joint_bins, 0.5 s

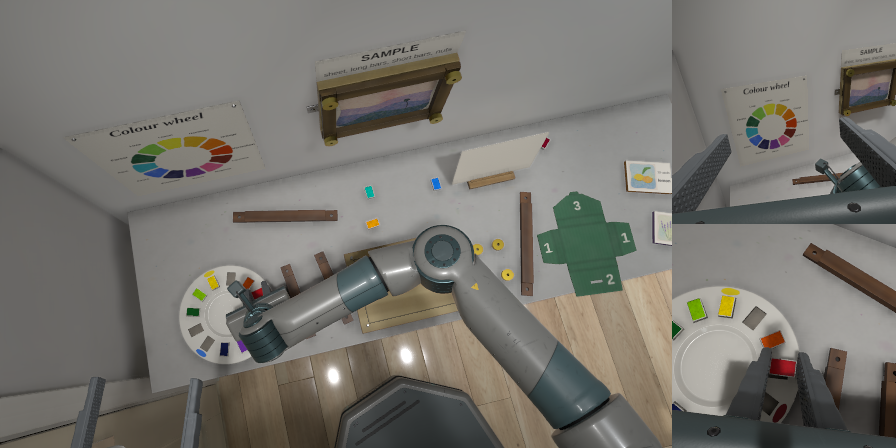R joints 78 2 -96 86 -129 85 94, 669 99 864, 45 -5 -89, -10 -99 1, 30. L joints 151 -8 136 139 111 94 -147, 565 267 1270, 81 -55 -21, -55 -84 6, 128. Torso joints 717. Base. Camera 465 19 2000, 20 -13 -97, -54 -84 0

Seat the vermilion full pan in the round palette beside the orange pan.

126 127 127 126 126 126 128 49 128 128 128 128 128 128 128 255 128 128 128 128
